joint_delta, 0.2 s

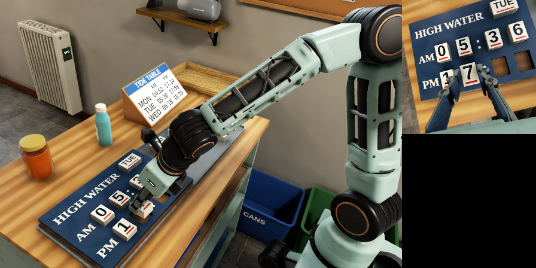R joints 21 18 66 119 -49 41 69, 460 248 91, 43 6 -90, 11 -99 -1, 34. Torso joints 122. Base. Camera 104 566 638, 45 -68 -58, -79 -60 9

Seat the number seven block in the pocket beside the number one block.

R476510480505479496526495 B500500500
